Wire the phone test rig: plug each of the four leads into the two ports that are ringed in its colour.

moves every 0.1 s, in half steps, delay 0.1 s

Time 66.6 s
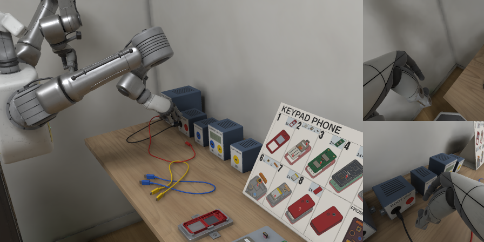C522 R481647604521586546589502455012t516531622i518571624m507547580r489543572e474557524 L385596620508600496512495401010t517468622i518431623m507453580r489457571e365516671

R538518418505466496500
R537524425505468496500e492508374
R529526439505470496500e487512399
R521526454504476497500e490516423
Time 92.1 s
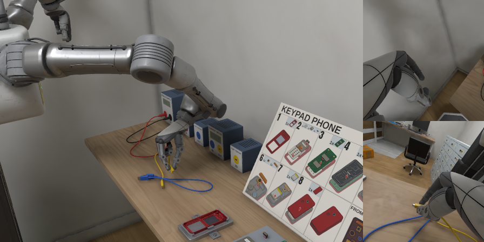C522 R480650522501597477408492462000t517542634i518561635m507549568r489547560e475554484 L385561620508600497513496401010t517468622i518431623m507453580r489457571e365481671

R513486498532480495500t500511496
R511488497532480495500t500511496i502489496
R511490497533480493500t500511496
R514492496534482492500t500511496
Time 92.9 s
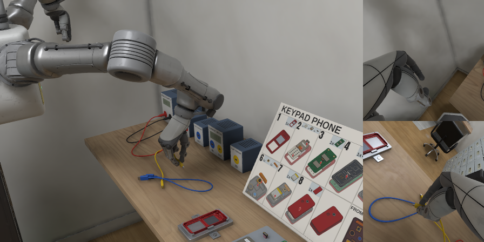C522 R487647522509596527423524441000t517542633i518561635m507549568r489547560e464548464 L385561620508600497513496401010t517468622i518431623m507453580r489457571e365481671

R515498497534484489500t501511496i502489496
R515498497535484487500t500513496i502486495
R517500498535484487500t501516494i503483493
R517502498535484487500t501519493i503481492
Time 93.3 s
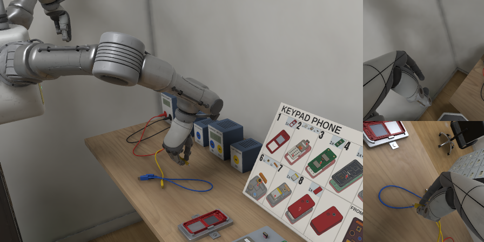C522 R491647523512586550433544440000t517542634i517561635m507549568r489547560e458548456 L385561620508600497513496401010t517468622i518431623m507453580r489457571e365481671

R517502498536486485500t502522491i504478490
R518504496534488484500t502524490i504476489
R519506499534488484500t502525489i505474488
R520506502535486483500t502525489e483512481
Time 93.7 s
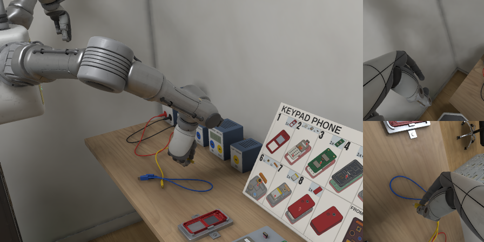C522 R496648523513570571444564447000t517542633i518560635m507549568r489547560e453550450 L385561620508600497513496401010t517468622i518431623m507453580r489457571e365481671

R521508500535488483500t502525489
R523508499533488482500t502525489
R524510502534490480500t502525489
R526512503534490480500t502525489
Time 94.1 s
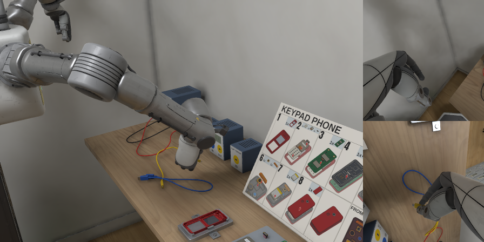C522 R501649524512549586458581460000t517542634i518560635m507549568r489547560e450554446 L385561620508600497512496401010t517468622i518431623m507453580r489457571e365481671

R528516504532490479500t502525489
R531518506531492476500t502525489
R536520509532494475500t502525489
R542522512532494475500t502525489
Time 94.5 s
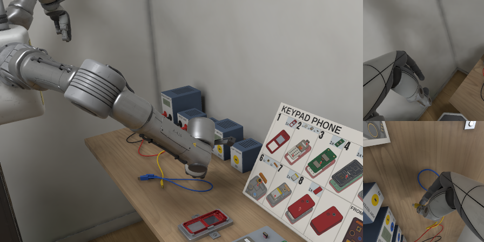C522 R508651525511526596474594478000t517542634i518560635m507549568r489547560e448564444 L385561620508600497512496401010t517468622i518431623m507453580r489457571e365481671

R549526515531494474500t502525489
R554530518525496475500t502525489
R556530522518498480500t502525489
R548524524509500487500t502525489
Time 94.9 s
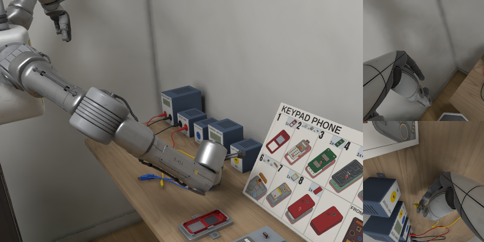C522 R518656529509505599492600496000t517542634i518560635m507549568r489547560e449581449 L385561620508600497512496401010t517468622i518431623m507453580r489457571e365481671

R536516522t502525489
R522508514t502525489
R508502507t502522491i504478490
R500502504502500501500t502524489i504476488
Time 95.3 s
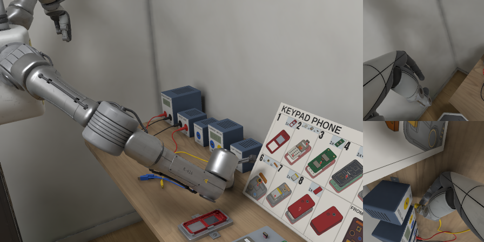C522 R526659532509503600496600498000t517542634i518560635m507549568r489547560e452586453 L385561620508600497512496401010t517468622i518431623m507453580r489457571e365481671

Rt502525489i505475488
Rt502525489
Rt502525489
Rt502525489
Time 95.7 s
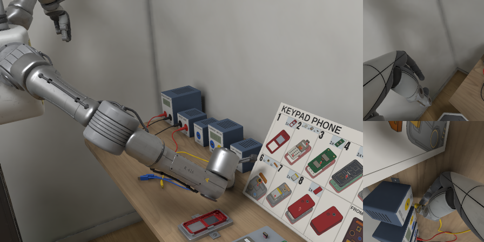C522 R526659532510504599495600497000t517542633i517560635m507549568r489547560e452586453 L385561620508600497512496401010t517468622i518431623m507453580r489457571e365481671

R498500503t503529486i506471485
R505500507503492502500t503531484i506469483
R512500511503486504500t503532484i506468483
R510500510t503532484i506468482
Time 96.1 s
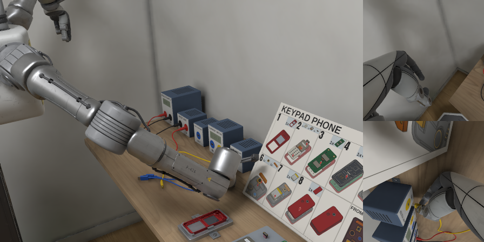C522 R527659533505504600494600497000t517543633i518560635m507549568r489547560e454587456 L385561620508600497513496401010t517468622i518431623m507453580r489457571e365481671

R503500506t503532484i506468482
R498500503503498499500t503532484
Rt503532484
Rt503532484
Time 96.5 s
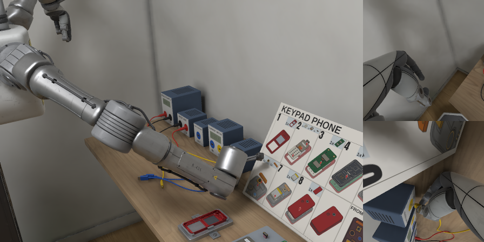C522 R528659533503504600494600496000t517543633i518560635m507549568r489547560e455587458 L385561620508600497513496401010t517468622i518431623m507453580r489457571e365481671

Rt503532484
Rt503532484
R498498503t503532484
R500498504t503532484e509502509
R503498504t503532484
R504498505t503529486i506471485
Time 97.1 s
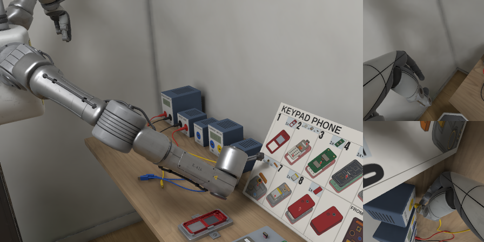C522 R528659534503504600494600497000t517543633i518560635m507549568r489547560e456587458 L385561620508600497513496401010t517468622i518431623m507453580r489457571e365482671

R505498507t502527487i505472486
R505498512t503529486i506471485
R505498512t503532484i506468482
Rt503532484
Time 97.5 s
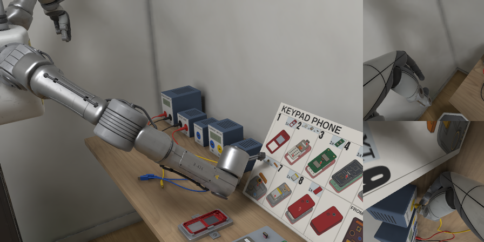C522 R529659534503504600494600497000t517543633i518560635m507549568r489547560e457587459 L385561620508600497512496401010t517468622i518431623m507453580r489457571e365482671

Rt503532484
Rt503531484i506468482
Rt504537479i507463477
R506496510t506544471i510456468
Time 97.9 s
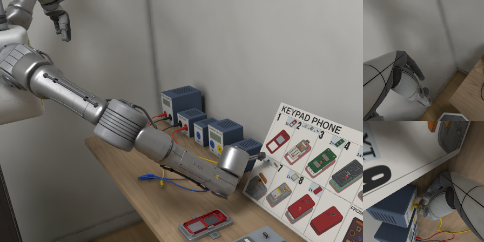C522 R529659534503504600493600496000t517543633i518560635m507549568r489547560e457587460 L385561620508600497512496401010t517468622i518431623m507453580r489457571e365482671

R507496513t507545470i511455467
R511496517t506544470i511454466
R513496518t505540474i511451465
R514496519t506541473i512451466
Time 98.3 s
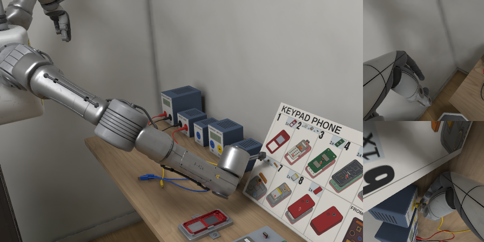C522 R530659534503503600494600497000t518548631i517564635m507549568r489547560e457588460 L385561620508600497512496401010t517468622i518431623m507453580r489457571e365482672

R516496520t506540473
Rt506540473
Rt506539473
Rt506539473
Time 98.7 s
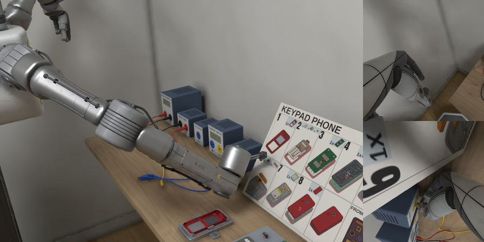C522 R530659535503503600494600497000t519549631i517566635m507549568r489547560e458588461 L385561619508600497512496401010t517468622i518431623m507453580r489457571e365482672

Rt505539474
R511496517t505536476i511450468
R503498511t504533480i510453473
R495498504t504531482i510455475
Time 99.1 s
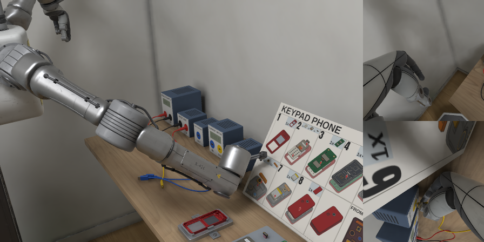C522 R530659535503503600494600497000t519549630i517566635m507549568r489547560e458588461 L385561619508600497512496401010t517468622i518431623m507453580r489457571e365482672

R491498500t503529484i509457477
R486500497t503528484i508458478
R486500497t503528485i508460479
Rt503527485i508461480
